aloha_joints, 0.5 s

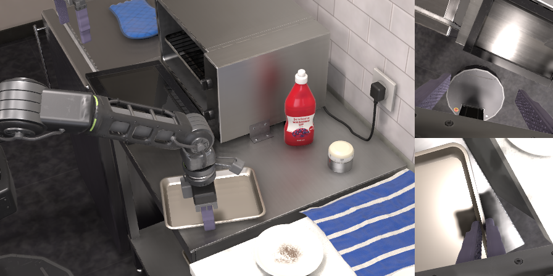R joints 67 31 37 87 -40 57 11, 454 -554 890, 6 -2 -100, -48 -88 -1, 10. L joints -59 26 -35 87 -4 81 27, 462 18 1123, 0 0 -100, 0 -100 0, 110. Torso joints 565. Camera -117 -1441 2030, 42 64 -65, 81 -59 -5
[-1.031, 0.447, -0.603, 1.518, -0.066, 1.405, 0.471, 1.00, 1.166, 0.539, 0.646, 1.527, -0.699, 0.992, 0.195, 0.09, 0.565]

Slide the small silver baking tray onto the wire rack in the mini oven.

[-1.031, 0.448, -0.603, 1.518, -0.066, 1.405, 0.472, 1.00, 1.137, 0.382, 0.567, 1.764, -0.655, 0.885, 0.615, 0.00, 0.565]
